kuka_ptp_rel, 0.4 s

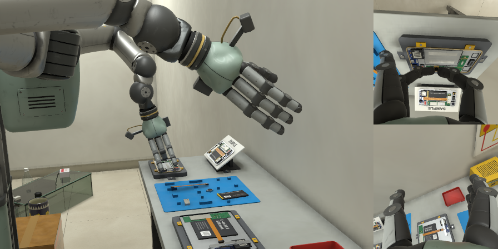R joints 76 126 -64 143 -38 -12 -131, 440 -485 1188, 86 -9 -50, -29 -90 -33, 126, tips 0 -75 145, 23 74 147, 0 74 147, -23 74 147. L joints 99 54 -120 137 -65 -28 71, 402 224 895, 27 -3 -96, 13 99 0, 4, tips 0 12 130, 23 -90 139, 0 -9 131, -23 -94 136. Torso joints 760. Base. Camera 82 -1180 1298, 27 94 -20, 96 -28 -4

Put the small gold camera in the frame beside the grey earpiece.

R: PTP_REL {A1 -0.03, A2 -0.06, A3 -0.14, A4 -0.07, A5 0.09, A6 -0.06, A7 -0.10}
L: PTP_REL {A1 1.27, A2 8.95, A3 0.17, A4 -10.01, A5 -2.49, A6 17.78, A7 -17.08}
L: GRIP(0.0)
